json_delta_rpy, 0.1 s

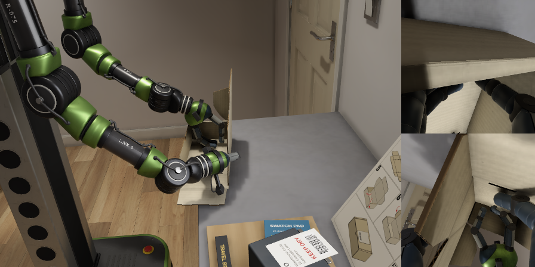R 492 -101 820, 35 81 -48, -90 14 -42, 69, tips 0 -20 147, 12 38 146, -12 94 137. L 472 55 801, 47 -15 -87, 88 1 48, 9, tips 0 16 146, 12 -9 144, -12 -13 146. Base. Camera 454 -1041 1423, -3 88 -47, 100 -2 -9

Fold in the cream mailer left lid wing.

{"right": {"position": {"x": -1.0, "y": -11.9, "z": 2.1}, "grip": 0.56}, "left": {"grip": 0.21, "index": {"index_x": 0.0, "index_y": -1.3, "index_z": 0.2}}}
